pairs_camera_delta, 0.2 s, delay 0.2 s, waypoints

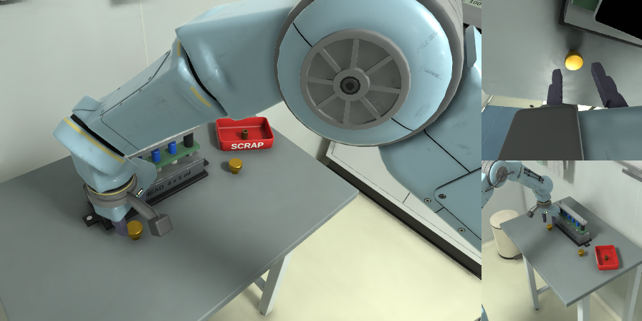R -190 107 546, -8 71 69, 38 -62 68, 41. Camera 527, 8 -72 -69

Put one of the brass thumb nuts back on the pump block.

position x=+0 y=+3 z=+6 rotation rx=+0.0 ry=-0.5 rz=-0.4
